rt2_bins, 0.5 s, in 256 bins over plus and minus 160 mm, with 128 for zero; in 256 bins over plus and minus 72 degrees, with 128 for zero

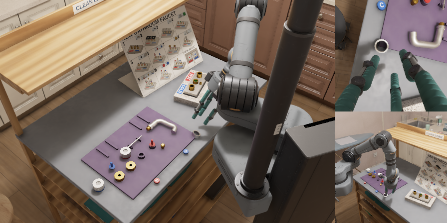R 427 91 78, -1 47 -88, -1 88 47, 46. Base. Camera -472 540 1072, 68 -23 -70, -32 -95 0

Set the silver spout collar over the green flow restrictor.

0 112 131 114 135 126 136 163 128 128 128
